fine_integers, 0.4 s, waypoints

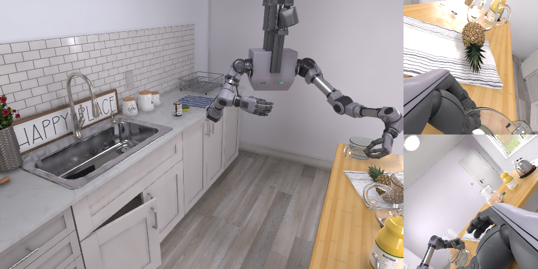R 505 -136 1207, -27 95 -13, 96 27 0, 60, tips 15 9 124, 24 84 125, 5 84 125, -14 85 122, -36 85 109. L 635 375 981, -21 -77 -60, -94 -2 35, 0, tips 15 -33 124, 20 -46 124, 5 -49 123, -11 -51 121, -28 -48 109. Base. Camera 1920 -507 1668, -91 2 -41, 2 100 0
50516,-13570,120721,-10890,-14355,-9458,5995,1517,904,12426,2386,8386,12507,500,8412,12526,-1416,8476,12169,-3601,8488,10894,63466,37524,98053,17374,-14436,4592,0,1537,-3326,12369,2031,-4605,12413,500,-4935,12327,-1110,-5074,12108,-2826,-4802,10950,0,0,0

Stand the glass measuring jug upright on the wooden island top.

50459,-13539,120700,-10886,-14355,-9461,6018,1520,889,12422,2402,8402,12508,500,8429,12529,-1448,8530,12169,-3588,8417,10940,63468,37643,97679,17384,-14327,4464,0,2344,-5753,11455,1930,-3644,11955,500,-3471,11319,-1110,-4476,11808,-2866,-4867,10948,60,24,-10
